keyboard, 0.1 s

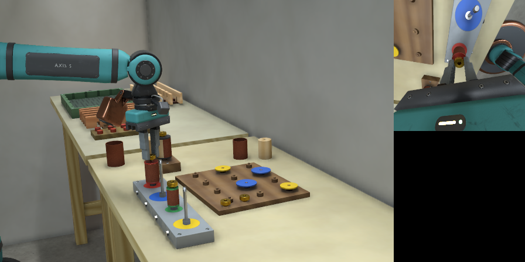R -141 403 1416, 0 100 0, -69 0 -73, 22. Camera 517, -1 24 97, 100 5 0

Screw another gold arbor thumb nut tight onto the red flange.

> e12 x22
